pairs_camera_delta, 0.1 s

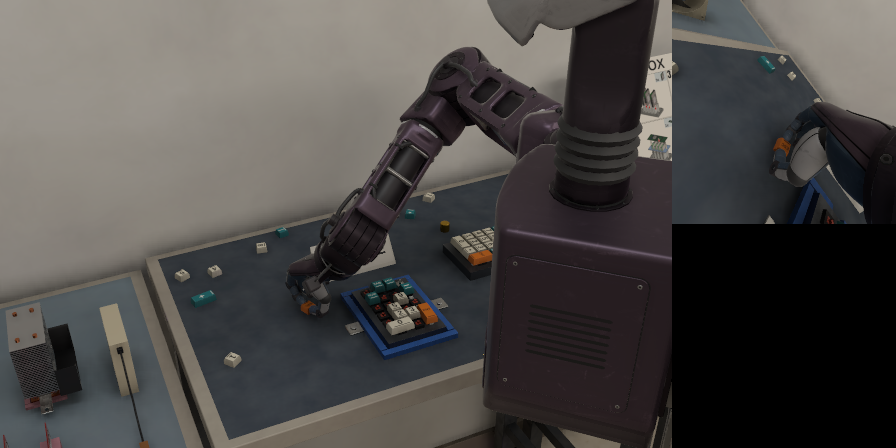R -42 130 1231, 2 84 55, -66 -40 63, 6, tips 14 25 90, 15 51 91, 6 36 59, -8 34 52, -18 33 47. Base. Camera 758, -4 -85 -52

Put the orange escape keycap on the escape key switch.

position x=+1 y=-8 z=-4 rotation rx=-0.2 ry=-3.5 rz=-2.1 grip=-3 thumb thumb_x=+0 thumb_y=+2 thumb_z=-1 index index_x=+0 index_y=-2 index_z=-2 middle middle_x=+0 middle_y=+0 middle_z=-1 ring ring_x=+0 ring_y=+1 ring_z=-2 little little_x=+1 little_y=+0 little_z=-1 | base forward=+0 left=+0 turn_left=+0.0
